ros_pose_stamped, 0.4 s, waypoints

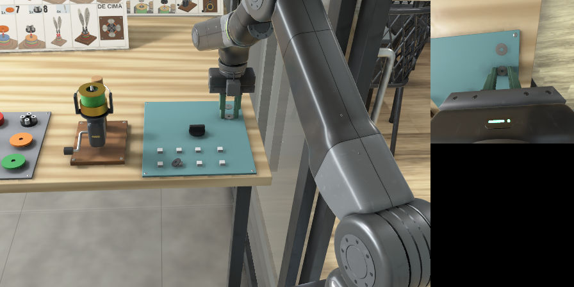R 728 0 12, 0 0 -100, -20 -98 0, 24. Base. Camera -300 379 734, 76 -25 -60, -29 -96 4
pose: {position: {x: 0.7278, y: 0.0005, z: 0.0120}, orientation: {x: 0.995, y: -0.100, z: -0.001, w: 0.000}}
gripper: {position: 0.0240}
base: {forward: 0.0000, left: 0.0000, turn_left: 0.000}

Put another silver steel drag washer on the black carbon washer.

pose: {position: {x: 0.7280, y: 0.0005, z: 0.0141}, orientation: {x: 0.995, y: -0.099, z: -0.001, w: 0.001}}
gripper: {position: 0.0180}
base: {forward: 0.0000, left: 0.0001, turn_left: 0.000}
